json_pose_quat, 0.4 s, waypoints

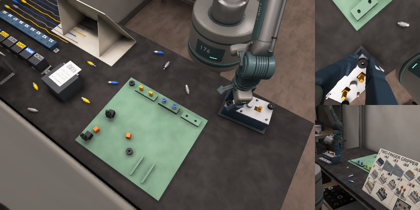R 446 199 83, -11 -8 -99, -84 -53 13, 24. Base. Camera 948 195 810, -41 -27 -87, -53 85 -1
{"arm": {"position": [0.446, 0.199, 0.083], "rotation": [0.061, 0.874, -0.480, -0.029], "gripper": 0.024}, "base": [0.000, 0.000, 0.000]}

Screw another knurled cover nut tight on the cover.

{"arm": {"position": [0.444, 0.208, 0.084], "rotation": [0.038, 0.564, -0.823, -0.055], "gripper": 0.000}}
